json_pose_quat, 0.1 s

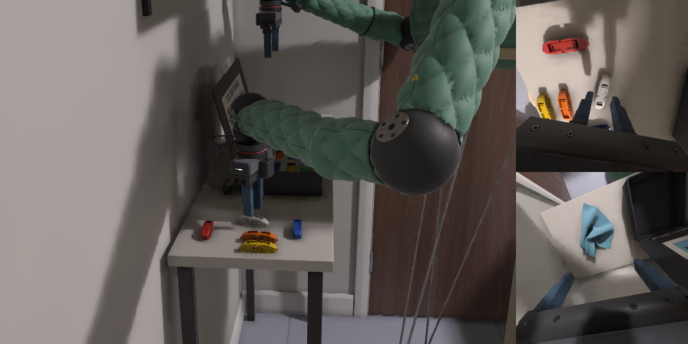R 644 -450 255, 0 0 -100, 0 100 0, 110. L 552 260 42, 0 0 -100, -25 -97 0, 32. Base. Camera 274 1470 593, 20 -91 -35, -98 -21 -2
{"right": {"position": [0.644, -0.450, 0.255], "rotation": [0.001, 0.000, -1.000, -0.001], "gripper": 0.110}, "left": {"position": [0.552, 0.260, 0.042], "rotation": [0.002, 0.992, -0.125, -0.001], "gripper": 0.032}, "base": [0.000, 0.000, 0.000]}

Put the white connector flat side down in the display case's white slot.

{"right": {"rotation": [0.001, 0.000, -1.000, 0.000]}, "left": {"position": [0.552, 0.261, 0.025], "rotation": [0.002, 0.992, -0.125, 0.001]}}
